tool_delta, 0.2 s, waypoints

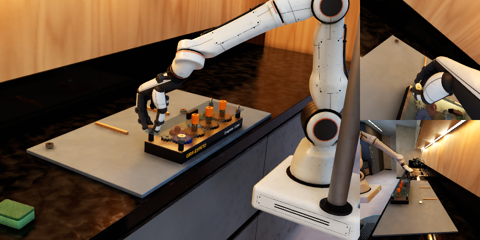R -58 624 1574, 1 100 0, -74 1 68, 19, tips 22 47 177, 34 87 179, 9 87 178, -14 57 93, -31 56 85. Base. Camera 736, 2 36 93, 100 -5 0

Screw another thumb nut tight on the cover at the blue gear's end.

R500500500499501490484t500511496i498493497m500496497r500500497l501501497 B500500499
